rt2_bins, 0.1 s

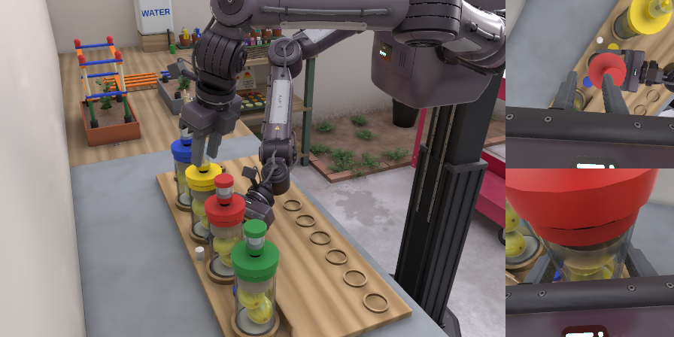R 620 195 100, 75 54 -37, 59 -81 0, 77. L 652 211 333, 15 -21 -97, -81 -59 1, 32. Base. Camera 766 951 727, -24 -84 -49, -96 27 -1

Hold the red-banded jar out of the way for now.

0 128 128 134 128 128 128 116 128 128 128 128 128 128 181 128 128 128
